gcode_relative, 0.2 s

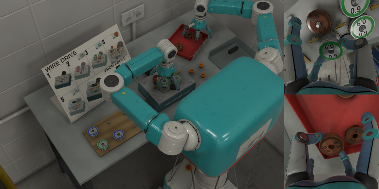R 521 -381 57, 1 0 -100, 66 -75 0, 43, tips 0 -28 122, 76 0 122, 0 28 122, -75 0 122. L 364 9 131, 0 0 -100, 18 -98 0, 43, tips 0 27 122, 77 0 122, 0 -29 123, -75 0 122. Base. Camera -376 769 1453, 46 -38 -80, -66 -75 -1

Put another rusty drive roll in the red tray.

T1 G91 G1 X0.4 Y-0.9 Z-3.3 A0.0 B0.0 C0.0 S27.7
T2 G91 G1 X-0.3 Y-0.2 Z-3.0 A0.0 B0.0 C0.0 S27.5
